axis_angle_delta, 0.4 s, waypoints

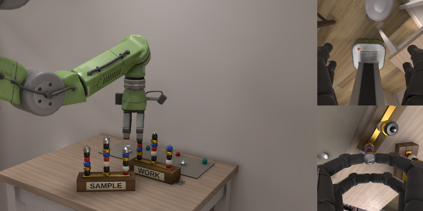R 309 -489 919, 0 1 -100, -99 17 0, 12, tips 18 -14 129, 18 14 129, -18 7 125, -18 -6 125. L 459 -10 987, 0 0 -100, 0 -100 0, 126, tips 18 74 147, 18 -74 147, -18 -74 147, -18 74 147. Base. Camera -658 -377 1253, 96 -18 -23, -18 -98 3

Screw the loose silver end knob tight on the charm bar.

right position: 1.3 -0.9 0.1; rotation: -0.01 0.01 -1.00 49.7; gripper: 0.0; thumb: 0.0 0.4 -0.1; index: 0.0 -0.7 -0.2; middle: 0.0 0.0 0.2; ring: 0.0 0.0 0.2
left position: 0.0 0.0 0.0
base: 0.0 0.0 0.0
